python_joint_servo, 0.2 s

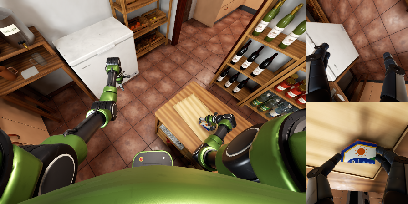R joints 51 2 76 39 -88 72, 366 -458 45, 0 0 -100, -62 -78 0, 81, tips 0 -47 145, 12 51 146, -12 51 147. L joints 0 37 56 0 -104 0, 727 220 224, 48 0 -88, -88 0 -48, 126, tips 0 75 145, 12 -74 147, -12 -74 147. Torso joints 791. Base. Camera 99 -4 997, 47 -2 -88, -5 -100 0
right.servo_j([0.885, 0.034, 1.321, 0.683, -1.538, 1.265])
right.gripper.move(0.081)
right.move_thumb(0.000, -0.047, 0.145)
right.move_index(0.012, 0.051, 0.146)
right.move_middle(-0.012, 0.051, 0.147)
left.servo_j([-0.001, 0.642, 0.983, 0.000, -1.823, 0.000])
left.gripper.move(0.126)
left.move_thumb(0.000, 0.075, 0.145)
left.move_index(0.012, -0.074, 0.147)
left.move_middle(-0.012, -0.074, 0.147)
torso.move(0.791)
base.move(0.000, 0.000, 0.000)

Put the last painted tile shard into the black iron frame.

right.servo_j([1.033, 0.020, 1.394, 0.646, -1.656, 1.209])
right.gripper.move(0.066)
right.move_thumb(0.000, -0.033, 0.144)
right.move_index(0.012, 0.039, 0.146)
right.move_middle(-0.012, 0.040, 0.147)
left.servo_j([-0.001, 0.642, 0.984, 0.000, -1.823, 0.000])
